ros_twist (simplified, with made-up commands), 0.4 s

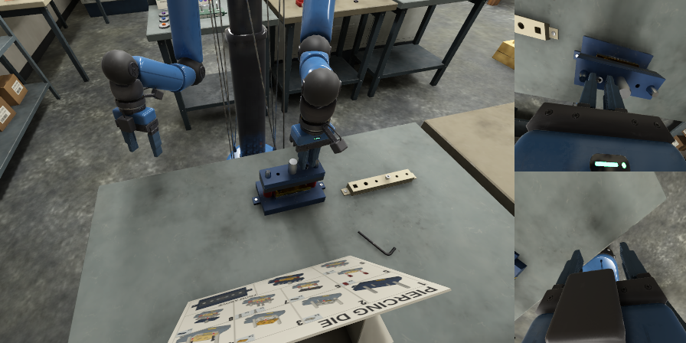R 431 -417 151, 18 -10 -98, -50 -87 0, 70. L 592 15 142, 1 0 -100, 7 -100 0, 18. Base. Camera 996 -209 645, -62 13 -77, 24 97 -3

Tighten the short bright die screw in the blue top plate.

right_twist: {linear: {x: 0.000, y: 0.000, z: 0.000}, angular: {x: 0.00, y: 0.00, z: 0.00}}
right_gripper: {position: 0.070}
left_twist: {linear: {x: 0.000, y: -0.003, z: 0.000}, angular: {x: -0.02, y: 0.00, z: 2.17}}
left_gripper: {position: 0.018}
cmd_vel: {linear: {x: 0.000, y: 0.000}, angular: {z: 0.000}}
